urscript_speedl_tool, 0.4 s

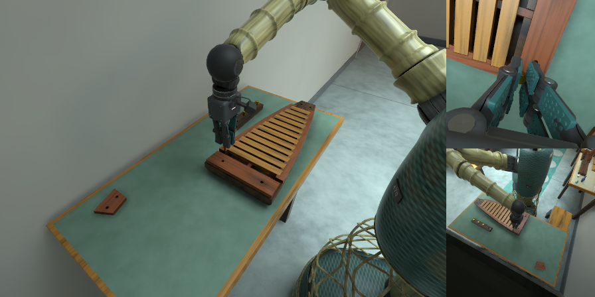R 6 464 560, 1 100 0, -61 0 -79, 9. Base. Camera 587, 0 67 74, 100 0 0

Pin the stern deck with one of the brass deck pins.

speedl(in_tool([0.025, 0.052, 0.035, 0.00, 0.00, 0.00]), a=5)
rq_move(255)
set_base([0.000, 0.000, 0.000])
